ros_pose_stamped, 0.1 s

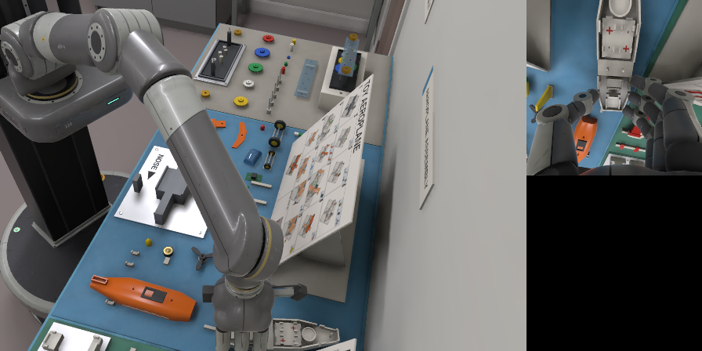R 776 -101 52, 0 0 -100, 68 -74 0, 49, tips 0 -38 176, 30 35 178, 0 34 178, -30 27 178. Base. Camera 1006 -387 887, -40 53 -75, 75 66 7
pose: {position: {x: 0.7764, y: -0.1008, z: 0.0518}, orientation: {x: 0.931, y: 0.364, z: 0.000, w: 0.001}}
gripper: {position: 0.0493}
thumb: {thumb_x: 0.0000, thumb_y: -0.0383, thumb_z: 0.1757}
index: {index_x: 0.0303, index_y: 0.0352, index_z: 0.1781}
middle: {middle_x: 0.0000, middle_y: 0.0343, middle_z: 0.1779}
ring: {ring_x: -0.0303, ring_y: 0.0269, ring_z: 0.1777}
base: {forward: 0.0000, left: 0.0000, turn_left: 0.000}

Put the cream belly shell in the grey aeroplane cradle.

pose: {position: {x: 0.7541, y: -0.1360, z: 0.0736}, orientation: {x: 0.906, y: 0.424, z: 0.000, w: 0.001}}
gripper: {position: 0.0348}
thumb: {thumb_x: 0.0000, thumb_y: -0.0189, thumb_z: 0.1708}
index: {index_x: 0.0303, index_y: 0.0235, index_z: 0.1758}
middle: {middle_x: 0.0000, middle_y: 0.0227, middle_z: 0.1751}
ring: {ring_x: -0.0303, ring_y: 0.0165, ring_z: 0.1748}
